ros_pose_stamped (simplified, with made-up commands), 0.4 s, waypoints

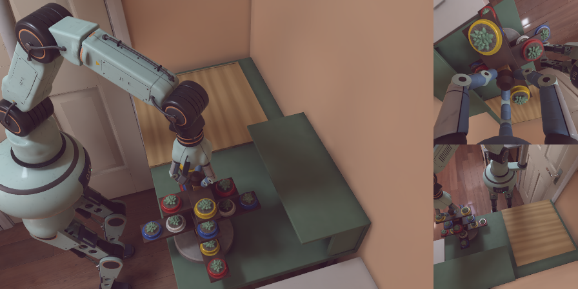R 454 -296 307, 1 0 -100, -70 71 0, 33, tips 0 -26 146, 21 12 145, -21 12 145. Base. Camera 473 -900 1130, 4 65 -76, 99 -11 -4
pose: {position: {x: 0.4540, y: -0.2963, z: 0.3067}, orientation: {x: -0.378, y: 0.926, z: 0.000, w: 0.004}}
gripper: {position: 0.0331}
thumb: {thumb_x: 0.0000, thumb_y: -0.0256, thumb_z: 0.1458}
index: {index_x: 0.0208, index_y: 0.0122, index_z: 0.1452}
middle: {middle_x: -0.0207, middle_y: 0.0120, middle_z: 0.1449}
base: {forward: 0.0000, left: 0.0000, turn_left: 0.000}

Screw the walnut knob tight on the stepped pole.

pose: {position: {x: 0.4540, y: -0.2961, z: 0.3066}, orientation: {x: -0.375, y: 0.927, z: -0.001, w: 0.004}}
gripper: {position: 0.0278}
thumb: {thumb_x: 0.0000, thumb_y: -0.0213, thumb_z: 0.1467}
index: {index_x: 0.0188, index_y: 0.0112, index_z: 0.1472}
middle: {middle_x: -0.0197, middle_y: 0.0110, middle_z: 0.1469}
base: {forward: -0.0007, left: -0.0004, turn_left: 0.000}
